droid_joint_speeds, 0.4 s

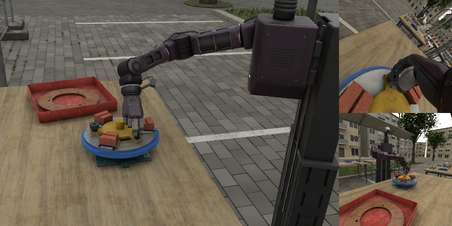R joints 74 10 -88 75 105 -61 -56, 457 120 108, 0 0 -100, -37 93 0, 22, tips 10 22 104, 20 57 105, 4 56 105, -9 35 47, -18 35 43. Torso joints 739. Base. Camera 200 1108 651, 14 -90 -42, -98 -17 4

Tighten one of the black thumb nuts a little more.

[0.17, 0.22, -0.35, 0.64, -0.91, 0.67, 1.95, 0.95, 0.004, 0.002, -0.001, 0.000, 0.000, 0.000, 0.000, 0.000, 0.000, 0.000, 0.000, 0.000, 0.000, 0.000, 0.000, -0.001, 0.000, 0.000, 0.000]
